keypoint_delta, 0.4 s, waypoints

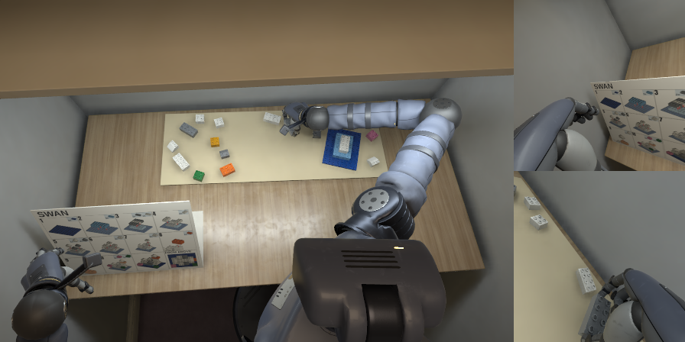R 138 1002 581, 0 100 0, -42 0 91, 38, tips 15 10 124, 15 82 125, 6 45 63, -10 42 57, -22 42 51. L -402 758 59, 0 100 0, 74 0 -68, 96, tips 15 12 123, 21 -106 124, 4 -106 125, -13 -107 122, -28 -104 102. Camera 1098, 2 93 37, 100 -2 0

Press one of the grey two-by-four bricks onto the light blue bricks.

R640501467478499510525500490t502532494i503469493m500500500r500500500l500500500 L500500500
